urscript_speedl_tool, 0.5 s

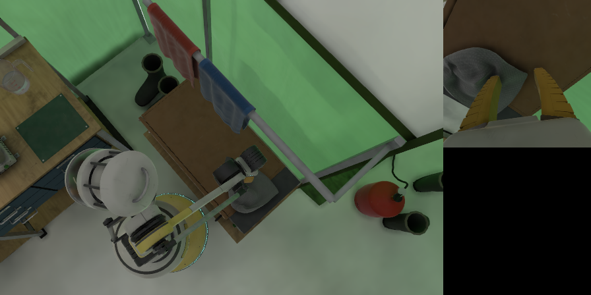R 118 1362 191, 0 100 0, -8 0 100, 75. Camera 2287, 1 98 20, 100 -1 0

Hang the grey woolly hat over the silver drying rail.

speedl(in_tool([0.000, 0.000, 0.025, 0.00, 0.00, 0.00]), a=5)
rq_move(83)
